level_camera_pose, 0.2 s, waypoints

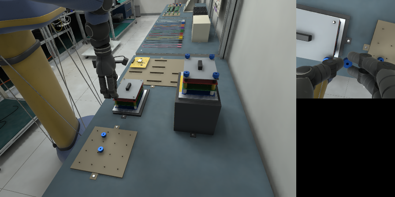R -179 403 560, -1 100 0, -6 0 -100, 6, tips 0 -15 176, 15 13 178, -15 14 178. Base. Camera 538, -4 62 78, 100 7 0
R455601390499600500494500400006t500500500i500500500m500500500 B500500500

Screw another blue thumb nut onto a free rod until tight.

R456601403499600500527500404000t500507497i500494498m500494498
